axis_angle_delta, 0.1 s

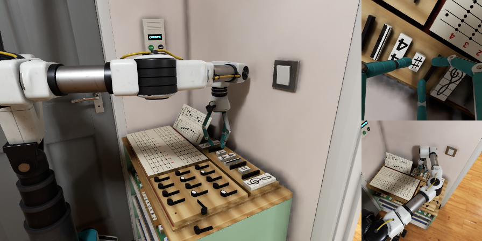R 701 -145 853, 0 0 -100, -5 100 0, 38, tips 0 -26 200, 22 12 200, -22 13 200. Base. Camera 280 -841 1249, 33 88 -34, 93 -37 -5

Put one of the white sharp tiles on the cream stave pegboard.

position: 0.6 -0.2 -1.1; rotation: -0.22 -0.97 -0.10 0.2; gripper: 3.9; thumb: 0.0 0.0 0.0; index: 0.0 0.0 0.0; middle: -0.1 0.0 0.0
base: 0.0 0.0 0.0
